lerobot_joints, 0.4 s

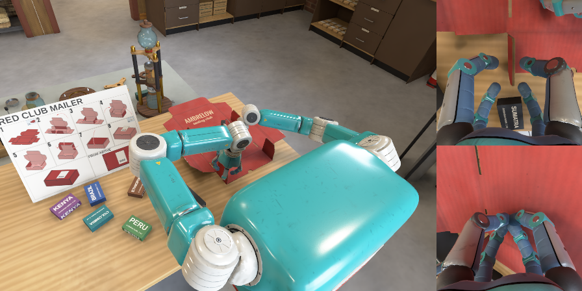R joints 51 36 -48 92 -100 69 7, 482 -71 14, 2 57 -82, -71 -57 -42, 0, tips 0 -7 122, 7 0 120, 0 5 121, -9 0 123. L joints 90 21 -81 104 -103 84 56, 377 -17 65, 17 0 -98, 70 -71 12, 40, tips 0 27 123, 27 0 123, 0 -26 123, -26 0 123. Torso joints 393. Base. Camera -119 420 861, 55 -43 -71, -55 -83 8
{"right_j1.pos": 51.3, "right_j2.pos": 36.2, "right_j3.pos": -48.1, "right_j4.pos": 91.8, "right_j5.pos": -99.8, "right_j6.pos": 69.1, "right_j7.pos": 6.5, "right_grip.pos": 0, "right_thumb_x.pos": 0.0, "right_thumb_y.pos": -7.1, "right_thumb_z.pos": 121.9, "right_index_x.pos": 6.6, "right_index_y.pos": 0.0, "right_index_z.pos": 120.2, "right_middle_x.pos": 0.0, "right_middle_y.pos": 5.1, "right_middle_z.pos": 120.8, "right_ring_x.pos": -8.7, "right_ring_y.pos": 0.0, "right_ring_z.pos": 123.0, "left_j1.pos": 89.8, "left_j2.pos": 21.1, "left_j3.pos": -81.1, "left_j4.pos": 103.8, "left_j5.pos": -103.3, "left_j6.pos": 84.1, "left_j7.pos": 56.4, "left_grip.pos": 31, "left_thumb_x.pos": 0.0, "left_thumb_y.pos": 26.7, "left_thumb_z.pos": 123.1, "left_index_x.pos": 26.9, "left_index_y.pos": 0.0, "left_index_z.pos": 123.4, "left_middle_x.pos": 0.0, "left_middle_y.pos": -26.2, "left_middle_z.pos": 122.9, "left_ring_x.pos": -26.4, "left_ring_y.pos": 0.0, "left_ring_z.pos": 123.4, "t1.pos": 393.4, "forward.pos": 0.0, "left.pos": 0.0, "turn_left.pos": 0.0}

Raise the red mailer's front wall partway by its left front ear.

{"right_j1.pos": 50.7, "right_j2.pos": 35.6, "right_j3.pos": -48.8, "right_j4.pos": 90.6, "right_j5.pos": -100.1, "right_j6.pos": 68.7, "right_j7.pos": 5.7, "right_grip.pos": 0, "right_thumb_x.pos": 0.0, "right_thumb_y.pos": -4.7, "right_thumb_z.pos": 120.4, "right_index_x.pos": 5.4, "right_index_y.pos": 0.0, "right_index_z.pos": 120.5, "right_middle_x.pos": 0.0, "right_middle_y.pos": 3.6, "right_middle_z.pos": 120.7, "right_ring_x.pos": -4.5, "right_ring_y.pos": 0.0, "right_ring_z.pos": 120.9, "left_j1.pos": 88.7, "left_j2.pos": 20.9, "left_j3.pos": -82.1, "left_j4.pos": 103.3, "left_j5.pos": -104.6, "left_j6.pos": 83.2, "left_j7.pos": 56.2, "left_grip.pos": 26, "left_thumb_x.pos": 0.0, "left_thumb_y.pos": 22.2, "left_thumb_z.pos": 123.1, "left_index_x.pos": 21.4, "left_index_y.pos": 0.0, "left_index_z.pos": 123.4, "left_middle_x.pos": 0.0, "left_middle_y.pos": -22.2, "left_middle_z.pos": 122.9, "left_ring_x.pos": -20.9, "left_ring_y.pos": 0.0, "left_ring_z.pos": 123.4, "t1.pos": 392.9, "forward.pos": 0.0, "left.pos": 0.0, "turn_left.pos": 0.0}
